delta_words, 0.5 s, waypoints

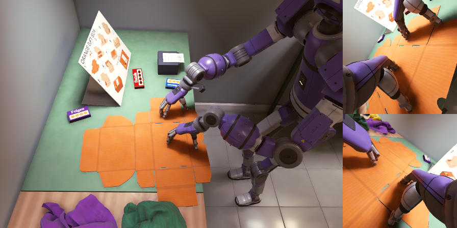R 76 952 807, 9 99 -10, -94 5 -35, 96, tips 15 -12 123, 21 106 124, 4 112 124, -13 107 122. L 109 954 630, -4 96 -26, 92 -6 -38, 96, tips 15 12 123, 20 -108 123, 3 -107 125, -13 -107 122. Base. Camera 1773, 5 77 64, 100 -6 0

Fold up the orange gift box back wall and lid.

R right 88 down 3 away 22 cw 4 tipright 1t500500500i500500500m500492502r500500500 L right 63 down 2 away 6 cw 22t500500500i502506502m501501500 B500500500
